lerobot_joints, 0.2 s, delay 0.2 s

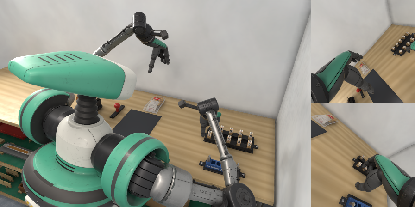R joints 59 46 -37 117 48 -84 31, 553 -158 133, 8 2 -100, 95 29 8, 36, tips 15 11 124, 15 80 125, 6 44 74, -10 40 66, -22 39 60. L joints 111 28 -55 96 66 -112 56, 523 80 373, 0 1 -100, -100 0 0, 96, tips 15 12 123, 21 -106 124, 4 -106 125, -13 -107 122, -28 -104 102. Torso joints 187. Base. Camera -299 -538 807, 68 52 -52, 62 -79 2
{"right_j1.pos": 58.8, "right_j2.pos": 46.0, "right_j3.pos": -36.6, "right_j4.pos": 116.7, "right_j5.pos": 48.1, "right_j6.pos": -83.8, "right_j7.pos": 30.6, "right_grip.pos": 37, "right_thumb_x.pos": 15.3, "right_thumb_y.pos": 11.0, "right_thumb_z.pos": 124.3, "right_index_x.pos": 15.3, "right_index_y.pos": 80.1, "right_index_z.pos": 125.3, "right_middle_x.pos": 5.9, "right_middle_y.pos": 43.7, "right_middle_z.pos": 74.2, "right_ring_x.pos": -10.0, "right_ring_y.pos": 40.2, "right_ring_z.pos": 66.1, "right_little_x.pos": -21.7, "right_little_y.pos": 39.0, "right_little_z.pos": 59.9, "left_j1.pos": 111.3, "left_j2.pos": 27.7, "left_j3.pos": -55.3, "left_j4.pos": 95.8, "left_j5.pos": 66.4, "left_j6.pos": -111.9, "left_j7.pos": 55.8, "left_grip.pos": 100, "left_thumb_x.pos": 15.1, "left_thumb_y.pos": 12.0, "left_thumb_z.pos": 123.1, "left_index_x.pos": 21.1, "left_index_y.pos": -105.7, "left_index_z.pos": 124.2, "left_middle_x.pos": 4.0, "left_middle_y.pos": -106.2, "left_middle_z.pos": 125.3, "left_ring_x.pos": -12.5, "left_ring_y.pos": -106.9, "left_ring_z.pos": 121.6, "left_little_x.pos": -28.1, "left_little_y.pos": -104.4, "left_little_z.pos": 102.2, "t1.pos": 186.6, "forward.pos": 0.0, "left.pos": 0.0, "turn_left.pos": 0.0}

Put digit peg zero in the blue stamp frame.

{"right_j1.pos": 69.2, "right_j2.pos": 30.7, "right_j3.pos": -43.1, "right_j4.pos": 88.7, "right_j5.pos": 43.9, "right_j6.pos": -79.0, "right_j7.pos": 20.8, "right_grip.pos": 30, "right_thumb_x.pos": 15.7, "right_thumb_y.pos": 20.0, "right_thumb_z.pos": 123.3, "right_index_x.pos": 15.8, "right_index_y.pos": 71.2, "right_index_z.pos": 124.2, "right_middle_x.pos": 5.9, "right_middle_y.pos": 43.7, "right_middle_z.pos": 73.2, "right_ring_x.pos": -10.0, "right_ring_y.pos": 40.2, "right_ring_z.pos": 65.1, "right_little_x.pos": -21.1, "right_little_y.pos": 39.0, "right_little_z.pos": 58.8, "left_j1.pos": 111.3, "left_j2.pos": 27.7, "left_j3.pos": -55.3, "left_j4.pos": 95.8, "left_j5.pos": 66.4, "left_j6.pos": -111.9, "left_j7.pos": 55.8, "left_grip.pos": 100, "left_thumb_x.pos": 15.1, "left_thumb_y.pos": 12.0, "left_thumb_z.pos": 123.1, "left_index_x.pos": 21.1, "left_index_y.pos": -105.7, "left_index_z.pos": 124.2, "left_middle_x.pos": 4.0, "left_middle_y.pos": -106.2, "left_middle_z.pos": 125.3, "left_ring_x.pos": -12.5, "left_ring_y.pos": -106.9, "left_ring_z.pos": 121.6, "left_little_x.pos": -28.1, "left_little_y.pos": -104.4, "left_little_z.pos": 102.2, "t1.pos": 186.7, "forward.pos": 0.2, "left.pos": -0.2, "turn_left.pos": 0.0}
